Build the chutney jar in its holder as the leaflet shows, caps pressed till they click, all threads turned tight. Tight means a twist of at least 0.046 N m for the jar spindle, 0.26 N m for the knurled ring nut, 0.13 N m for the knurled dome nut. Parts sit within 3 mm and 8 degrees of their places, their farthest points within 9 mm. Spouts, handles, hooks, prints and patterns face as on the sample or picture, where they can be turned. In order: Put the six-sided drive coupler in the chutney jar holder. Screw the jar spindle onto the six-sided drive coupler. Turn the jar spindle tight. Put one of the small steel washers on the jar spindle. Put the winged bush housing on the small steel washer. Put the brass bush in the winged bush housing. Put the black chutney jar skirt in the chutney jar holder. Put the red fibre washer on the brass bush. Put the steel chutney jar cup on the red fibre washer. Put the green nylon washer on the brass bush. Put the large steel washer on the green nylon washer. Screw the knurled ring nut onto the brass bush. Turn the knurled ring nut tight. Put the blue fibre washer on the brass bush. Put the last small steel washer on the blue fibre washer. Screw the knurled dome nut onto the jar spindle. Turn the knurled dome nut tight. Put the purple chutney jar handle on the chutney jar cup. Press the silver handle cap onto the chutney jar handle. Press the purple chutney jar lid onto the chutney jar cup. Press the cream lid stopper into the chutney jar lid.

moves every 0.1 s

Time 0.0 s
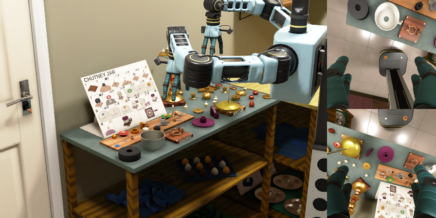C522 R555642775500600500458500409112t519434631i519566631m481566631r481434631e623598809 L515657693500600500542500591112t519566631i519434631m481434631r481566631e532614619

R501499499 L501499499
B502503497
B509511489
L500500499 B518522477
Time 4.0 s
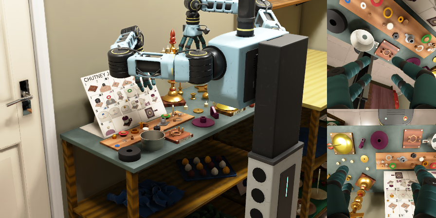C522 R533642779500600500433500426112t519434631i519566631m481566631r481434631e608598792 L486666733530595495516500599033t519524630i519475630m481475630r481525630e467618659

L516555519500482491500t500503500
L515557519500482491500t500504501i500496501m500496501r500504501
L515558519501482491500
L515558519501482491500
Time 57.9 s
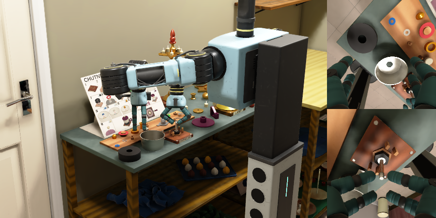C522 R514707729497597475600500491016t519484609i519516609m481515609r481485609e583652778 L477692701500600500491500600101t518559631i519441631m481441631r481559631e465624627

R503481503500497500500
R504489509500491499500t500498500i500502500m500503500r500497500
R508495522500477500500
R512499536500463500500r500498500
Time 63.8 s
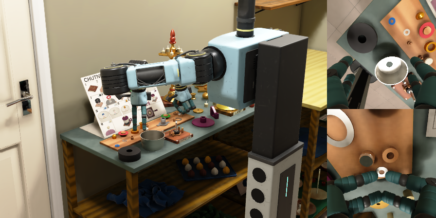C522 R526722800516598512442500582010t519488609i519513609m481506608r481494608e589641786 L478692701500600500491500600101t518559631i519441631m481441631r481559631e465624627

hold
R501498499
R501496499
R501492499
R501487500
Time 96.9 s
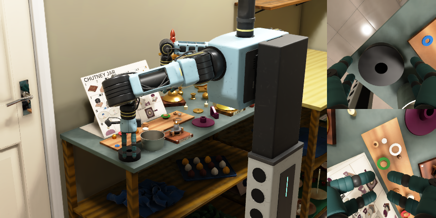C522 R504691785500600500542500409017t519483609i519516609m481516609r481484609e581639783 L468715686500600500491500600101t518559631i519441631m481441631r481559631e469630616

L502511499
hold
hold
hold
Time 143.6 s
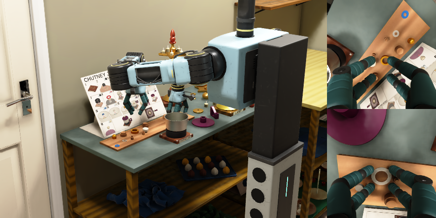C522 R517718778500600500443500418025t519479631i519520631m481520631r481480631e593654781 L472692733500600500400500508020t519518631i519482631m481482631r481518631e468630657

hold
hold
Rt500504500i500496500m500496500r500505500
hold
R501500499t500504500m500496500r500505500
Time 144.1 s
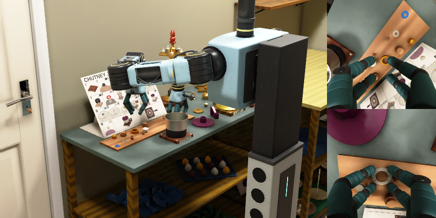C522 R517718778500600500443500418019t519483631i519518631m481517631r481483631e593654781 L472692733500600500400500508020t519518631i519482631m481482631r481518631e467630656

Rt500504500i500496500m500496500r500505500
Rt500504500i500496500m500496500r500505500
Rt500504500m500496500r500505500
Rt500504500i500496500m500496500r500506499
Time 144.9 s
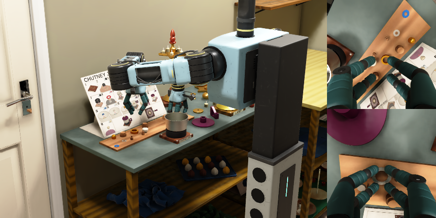C522 R517718778500600500443500418009t519488631i519513631m481513631r481488632e593654781 L473692733500600500400500508020t519518631i519482631m481482631r481518631e467630657

Rt500506498i500490496m500490496r500511495
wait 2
R500499499
R500496499
R500493499
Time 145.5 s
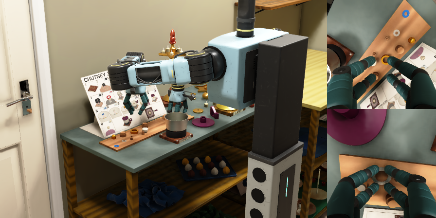C522 R517718778500600500443500418008t519488631i519513631m481512631r481488631e593654781 L472692733500600500400500508020t519518631i519482631m481482631r481518631e467630657

R501488500
R501480500
R501471498
R501464493500499500500
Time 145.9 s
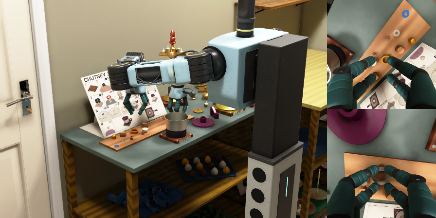C522 R517712778500600500443500418008t519488631i519513631m481512631r481488631e594653782 L472692733500600500400500508020t519518631i519482631m481482631r481518631e467630656

R500460484500496500500
R499458466500492500500
R497459448500488500500
R496464431500485500500
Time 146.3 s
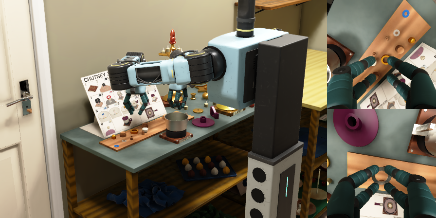C522 R517700770499600500449500414008t519488631i519513631m481512631r481488631e592650783 L472692733500600500400500508020t519518631i519482631m481482631r481518631e467630656

R496471421500483499500
R496481419500482499500
R497491423500482499500
R498504438499485500500
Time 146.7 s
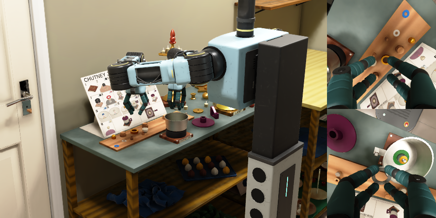C522 R515692746500600501465501406008t519488631i519513631m481512631r481488631e583651779 L472692733500600500400500508020t519518631i519482631m481482631r481518631e467630657

R499515455499490500500
R500520474499494500500
R501520488
R501514496
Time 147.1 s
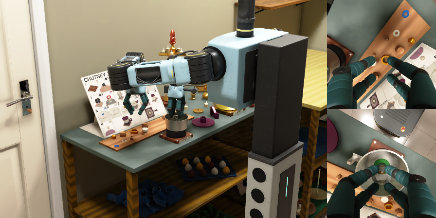C522 R515697735500600500474501403008t519488631i519513631m481512631r481488631e579653774 L472692733500600500400500508020t519518631i519482631m481482631r481518631e467630657

hold
hold
hold
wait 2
R501501500
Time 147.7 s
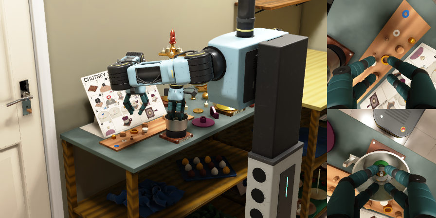C522 R515700734500600500475500403008t519488631i519513631m481512631r481488631e579654774 L472692733500600500400500508020t519518631i519482631m481482631r481518631e467630657

R501504500
R501505500
R500506500500500501500
R500506500
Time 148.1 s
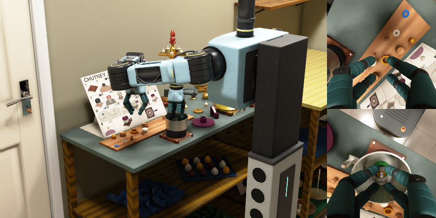C522 R515701734500600500475500403008t519488631i519513631m481512631r481488631e580655774 L472692733500600500400500508020t519518631i519482631m481482631r481518631e467630657

R501507500
R501507500
R501507500
R501506500
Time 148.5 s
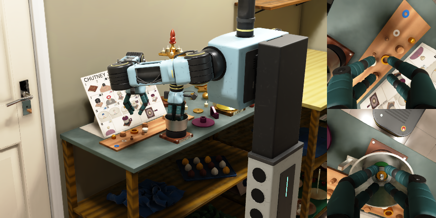C522 R515703735499600500475500403008t519488631i519513631m481512631r481488631e580655774 L472692733500600500400500508020t519518631i519482631m481482631r481518631e467630657

R501506499
hold
hold
hold
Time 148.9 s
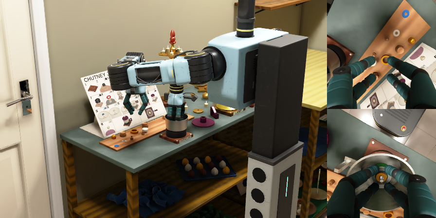C522 R515705734499600500475500403008t519488631i519513631m481512631r481488631e581656774 L472692733500600500400500508020t519518631i519482631m481482631r481518631e467630657

R501500500
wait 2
Rt499505498i500492496m500491496r500510496 L499507507
R501498500t499501499i500497498m500496498r500504498 L496516516
R501496500t499497500i500502499m500502499r500498499 L493531524
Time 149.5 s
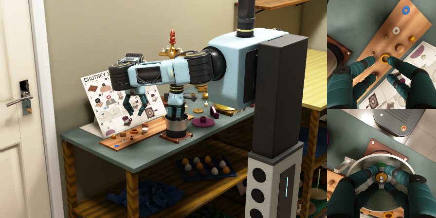C522 R515705734499600500475500403009t519488630i519513631m481513631r481487631e581656774 L471695736500600500400500508020t519518631i519482631m481482631r481518631e468630658

R501492500t499495500i500504500m500504500r500496499 L492542526
R501482500t499495501m500505501r500495500 L495543519
R502472500m500503501r500497501 L498535510
R504466503500502500500t500499500 L500521503
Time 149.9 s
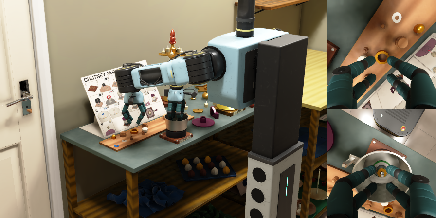C522 R515699735499600500475500403017t518483631i519516631m481516631r481483631e580654774 L469707742500600500400500508020t519518631i519482631m481482631r481518631e473636666

R507467509500504500500t500494500i500506500m500506500r500494500
R515476525500510499500i500507500m500507500r500494500
R524486543500517500500
R533494559500524500500i500503500m500503500r500497500
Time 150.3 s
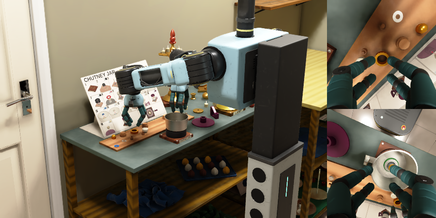C522 R519692743499600500463500407029t518478631i519523631m481523631r481478631e584652778 L469709742500600500400500508020t519518631i519482631m481482631r481518631e473637667

R539498569500527500500
R542499573500529499500
R543500575500530499500
R543500576500531499500
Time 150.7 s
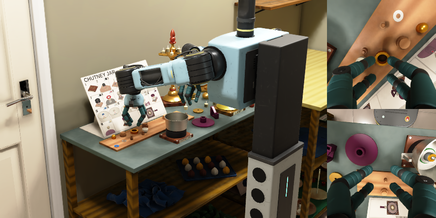C522 R532692767499600499436499423030t518477631i519523631m481523631r481477631e603649786 L470709742500600500400500508020t519518631i519482631m481482631r481518631e473637667

R543500576500530499500
R542499574501530499500
R540499569501528500500
R533499556501523500500
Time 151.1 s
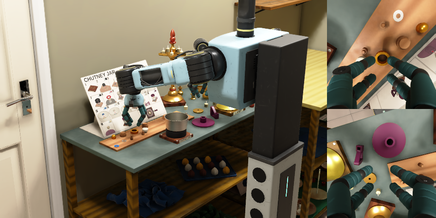C522 R544692790499600499415499448030t518477631i519523631m481523631r481477631e620644789 L470709742500600500400500508020t519518631i519482631m481482631r481518631e473637667

R524499541501516500500
R514499523501509499500
R506499510
hold
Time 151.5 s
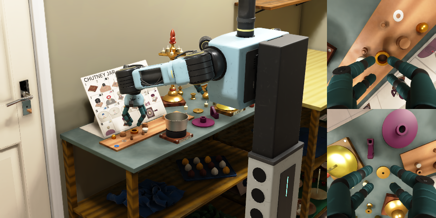C522 R549692799500600500410500457030t518477631i519523631m481523631r481477631e625642789 L470709742500600500400500508020t519518631i519482631m481482631r481518631e473637667

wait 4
R500499498
R499499498
hold
hold
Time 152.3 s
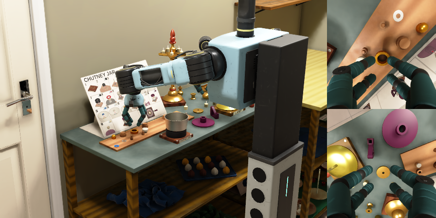C522 R549692799500600500410500457030t518477631i519523631m481523631r481477631e625642789 L470709742500600500400500508020t519518631i519482631m481482631r481518631e473637667

R500499498
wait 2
L499503498
L499506497
L498513496
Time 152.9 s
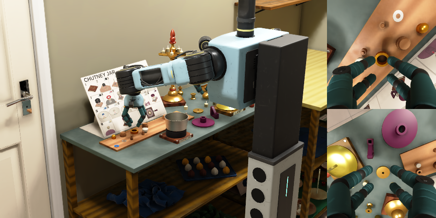C522 R549692798500600500410500457030t518477631i519523631m481523631r481477631e625642789 L469710742500600500400500508020t519518631i519482631m481482631r481518631e473637667

L499517497
L500517497
L501514498
hold
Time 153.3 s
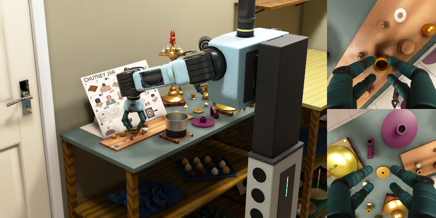C522 R549692798500600500410500457030t518477631i519523631m481523631r481477631e625642789 L469715741500600500400500508020t519518631i519482631m481482631r481518631e474639667

L500504499
hold
Lt500495500i500505500m500505500r500494500
hold
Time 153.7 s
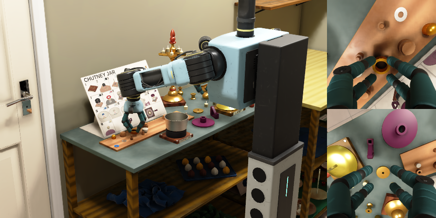C522 R549692798500600500410500457030t518477631i519523631m481523631r481477631e625642789 L469716741500600500400500508016t519515631i519484631m481484631r481516631e474640667

Lt500495500i500505500r500494500
Lt500495500i500501500m500505500r500494500
Lt500495500m500505500r500494500
Lt500495500m500505500r500494500
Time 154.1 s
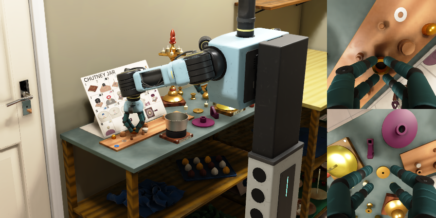C522 R549692798500600500410500457030t518477631i519523631m481523631r481477631e625642789 L469716741500600500400500508009t519510631i519485631m481490631r481509631e474640667

Lt500494500m500505500r500494500
Lt500494500m500505500
Lt500498499i500503499m500502499r500498499
Lt500495497i500508497m500507496r500494496
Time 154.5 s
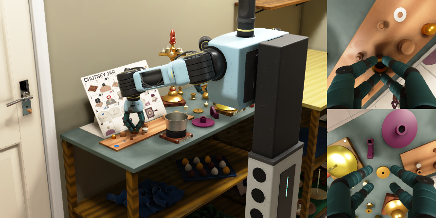C522 R549692798500600500410500457030t518477631i519523631m481523631r481477631e625642789 L469716741500600500400500508005t519508632i519486631m481491632r481505631e474640667

Lt499493495i500512495m500512494r500489494
Lt499491495i500513494m500514493r500487493
Li500513495m500513494r500488494
hold
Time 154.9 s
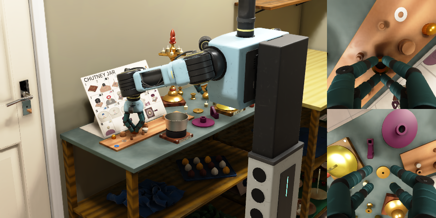C522 R549692798500600500410500457030t518477631i519523631m481523631r481477631e625642789 L469716741500600500400500508005t520508631i519487631m481492631r481505631e474640667

Lt499492497i500512496m500511495r500489495
Li500511496m500510496r500491496
Lt499493497i500510496m500509496
Lt499492496i500511495m500510495r500490495
Lt499491496i500512495m500512494r500489494
L501499499i500513495r500488494
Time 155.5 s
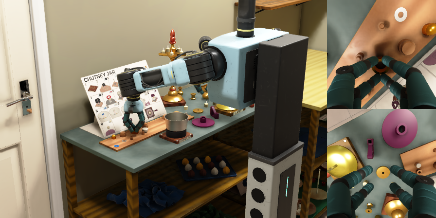C522 R549692798500600500410500457030t518477631i519523631m481523631r481477631e625642789 L469716741500600500400500508005t520508631i519487631m481492631r481505630e474640667

L501497499i500512496m500511495r500489495
L501494499t499493497i500511496m500510496r500491496
L500490499i500509496m500508496r500492496
L500483499
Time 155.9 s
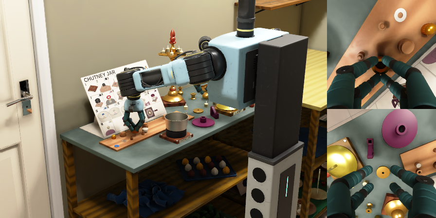C522 R549692798500600500410500457030t518477631i519523631m481523631r481477631e625642789 L469714741500600500400500508005t520508631i519487631m481492631r481504630e474639667

L500475499
L504466498500498500500
L511461497500495500500
L526458494500489500500
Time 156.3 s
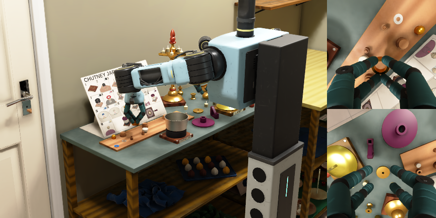C522 R549692798500600500410500457030t518477631i519523631m481523631r481477631e625642789 L471704741500600500400500506005t520508631i519486631m481492630r481504630e472636665

L545458491500480500500t499492497i500512496m500511496r500490496
L562461488500472499500t499492496i500513495m500512495r500489495
L575468486499466499500t499491496r500488494
L580477485499463499500
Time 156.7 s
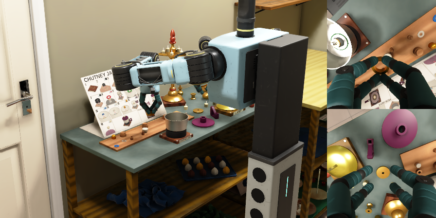C522 R549692798500600500410500457030t518477631i519523631m481523631r481477631e625642789 L490692738499600500403500476005t520508631i519486631m481492631r481504631e470632663

L580487485499463499500
L570499487500467499500
L555511489500475499500
L536519493500483499500
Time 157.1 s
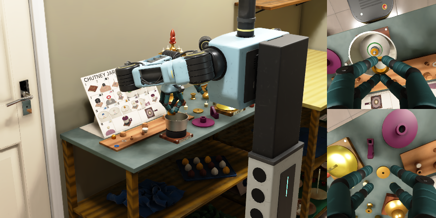C522 R549692798500600500410500457030t518477631i519523631m481523631r481477631e625642789 L511692735499600500417499445005t520508631i519486631m481492631r481504631e473635668

L519521496
L508517497
L502511498
hold
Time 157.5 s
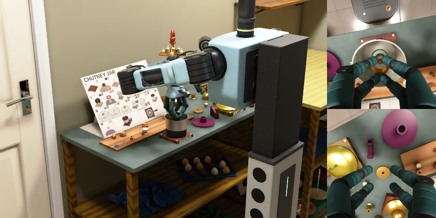C522 R549692798500600500410500457030t518477631i519523631m481523631r481477631e625642789 L514697734500600500420500441005t520508631i519486631m481492631r481504631e474638669

hold
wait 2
L500500498
L500502498500500499500
L501504499
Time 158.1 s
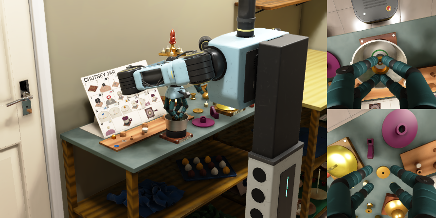C522 R549692798500600500410500457030t518477631i519523631m481523631r481477631e625642789 L514698734500600500420500441005t520508631i519486631m481492631r481504631e475639669

L501506499500500498500
L501506499
L500507499
L500507498
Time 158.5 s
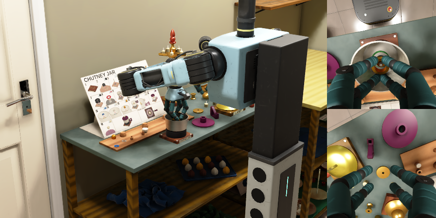C522 R549692798500600500410500457030t518477631i519523631m481523631r481477631e625642789 L514700734502600500420501441005t520508631i519486631m481492631r481504631e475640668

L500507498501500500500
L500507498e500500500
L500507499
L500507499
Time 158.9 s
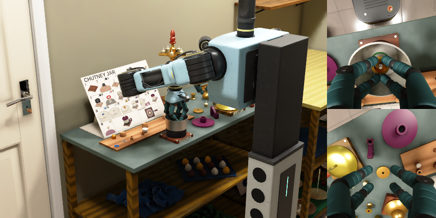C522 R549692798500600500410500457030t518477631i519523631m481523631r481477631e625642789 L514702734502600500420502441005t520508631i519486631m481492631r481504631e475640668

L500506499
L500505498
L500503498
hold
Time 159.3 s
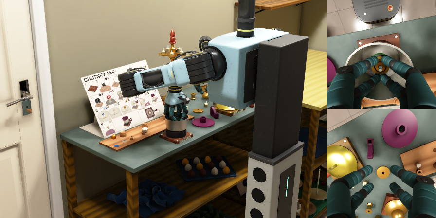C522 R549692798500600500410500457030t518477631i519523631m481523631r481477631e625642789 L514704734502600501420502441005t520508631i519486631m481492631r481504631e475641668

Lt499493497i500512496m500511495r500491495
Lt499494497i500510496m500509496r500492496
hold
L500500499500502500500
L500500499500513500500
L500500500500527500500
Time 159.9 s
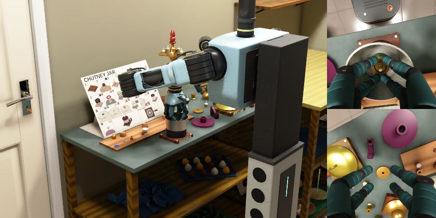C522 R549692798500600500410500457030t518477631i519523631m481523631r481477631e625642789 L514704734502600501418502443005t520508631i519487631m481492631r481504631e475641668

L500500500500547500500
L500500501500563500500
L501500501500574500500
L502501501500579500500t499492497i500512495m500510495r500490495
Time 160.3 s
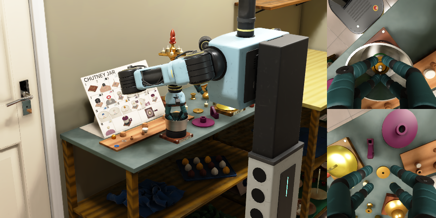C522 R549692798500600500410500457030t518477631i519523631m481523631r481477631e625642789 L514704735502600499400502499005t520508631i519487631m481492631r481504631e475638670

L502501501500580500500i500513495m500512495r500489495
L502501500500581500500t499491496m500512494r500488494
L502501500500581500500
L503501499501581500500
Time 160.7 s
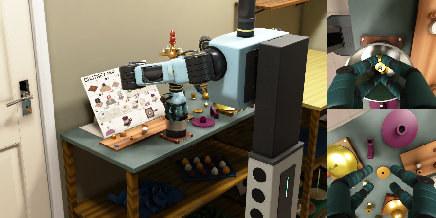C522 R549692798500600500410500457030t518477631i519523631m481523631r481477631e625642789 L515704735501600498435503576005t520508631i519486631m481492631r481504630e475635672

L503501499501581500500
L502501498501581500500
L502501498501581500500e500487505
L502501497501581500500
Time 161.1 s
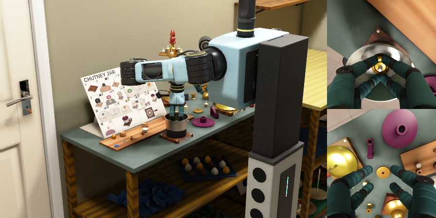C522 R549692798500600500410500457030t518477631i519523631m481523631r481477631e625642789 L516704735499600498518502598005t520507631i519486631m481492631r481504630e475632674

L502501497500582500500
L501501497500582500500
L501501497500582500500
L500501497501581500500
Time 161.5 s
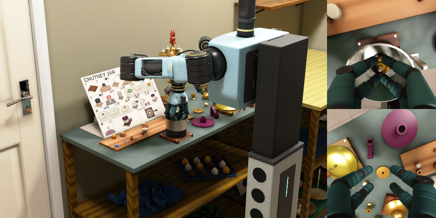C522 R549692798500600500410500457030t518477631i519523631m481523631r481477631e625642789 L516705734498600499588502548005t520507631i519486631m481492631r481504630e475628674

L500501497501581500500
L499501497500581500500
L499501497500581500500
L499501497500581500500
